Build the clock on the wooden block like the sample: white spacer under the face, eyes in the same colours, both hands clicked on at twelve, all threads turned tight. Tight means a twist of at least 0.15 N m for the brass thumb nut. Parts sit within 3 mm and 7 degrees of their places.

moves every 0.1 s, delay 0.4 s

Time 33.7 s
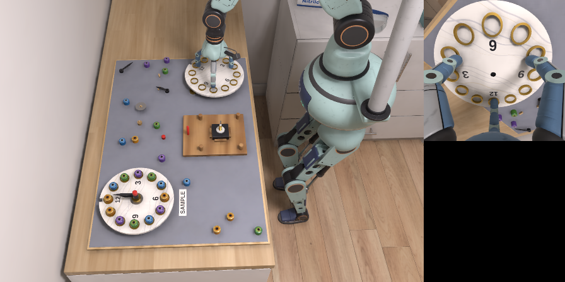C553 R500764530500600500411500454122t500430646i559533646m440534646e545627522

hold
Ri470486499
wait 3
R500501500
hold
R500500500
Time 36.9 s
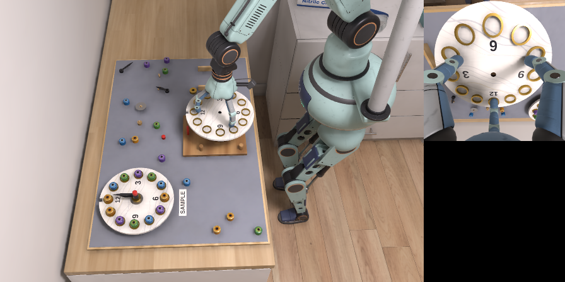C553 R505746467499600501452500412120t500432647i558533647m440534646e558620495

hold
R500504500
R501508500
R501509500
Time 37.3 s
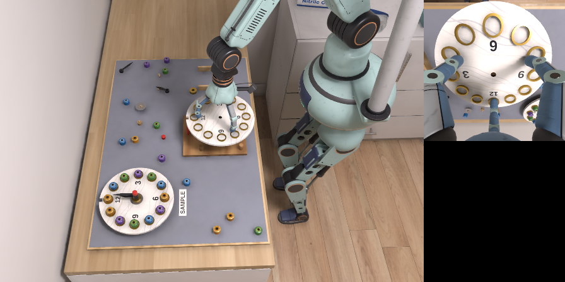C553 R505747464499600500454499411120t500432647i558533647m440534646e557621494

R501507500
R500504500
Ri469488499m533485500
hold
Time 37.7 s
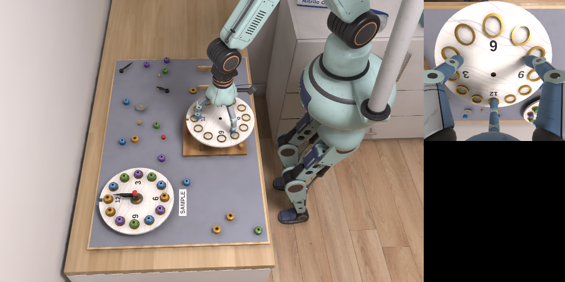C553 R505749464499600500454499411120t500432647i558533647m440534646e556622493

hold
R501506500
R500512500
R500512500
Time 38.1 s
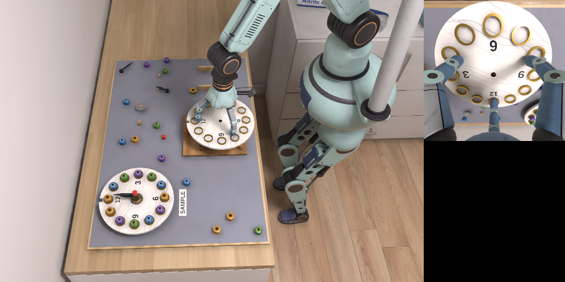C553 R505752464499600500454499411120t500432647i558533647m440534646e555623492

R500508500
R501505500
hold
hold
